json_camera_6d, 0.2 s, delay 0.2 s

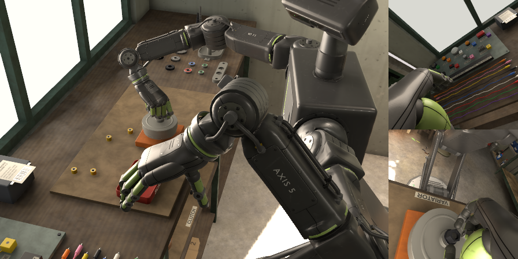R -119 -41 1521, 0 80 61, 78 38 -49, 16, tips 17 25 106, 17 69 108, 7 44 74, -10 40 66, -22 40 59. L -44 110 726, -1 80 59, 99 8 -9, 96, tips 15 12 123, 21 -106 124, 4 -106 125, -13 -107 122, -28 -104 102. Base. Camera 976, 1 -81 -59
{"right": {"position": [-0.119, -0.041, 1.521], "rotation": [0.620, -0.473, 0.626, 0.785, 0.379, -0.491], "gripper": 0.016, "thumb": [0.017, 0.025, 0.106], "index": [0.017, 0.069, 0.108], "middle": [0.007, 0.044, 0.074], "ring": [-0.010, 0.040, 0.066], "little": [-0.022, 0.040, 0.059]}, "left": {"position": [-0.044, 0.110, 0.726], "rotation": [0.121, -0.589, 0.799, 0.993, 0.079, -0.091], "gripper": 0.096, "thumb": [0.015, 0.012, 0.123], "index": [0.021, -0.106, 0.124], "middle": [0.004, -0.106, 0.125], "ring": [-0.013, -0.107, 0.122], "little": [-0.028, -0.104, 0.102]}, "base": [0.000, 0.000, 0.000]}

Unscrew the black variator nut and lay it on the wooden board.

{"right": {"position": [-0.119, -0.042, 1.522], "rotation": [1.000, 0.009, -0.004, -0.009, 0.600, -0.800], "gripper": 0.016, "thumb": [0.017, 0.025, 0.106], "index": [0.017, 0.069, 0.108], "middle": [0.007, 0.044, 0.074], "ring": [-0.010, 0.040, 0.066], "little": [-0.021, 0.039, 0.059]}, "left": {"position": [-0.044, 0.110, 0.726], "rotation": [0.121, -0.589, 0.799, 0.993, 0.079, -0.091], "gripper": 0.096, "thumb": [0.015, 0.012, 0.123], "index": [0.021, -0.106, 0.124], "middle": [0.004, -0.106, 0.125], "ring": [-0.013, -0.107, 0.122], "little": [-0.028, -0.104, 0.102]}, "base": [0.000, 0.000, 0.000]}
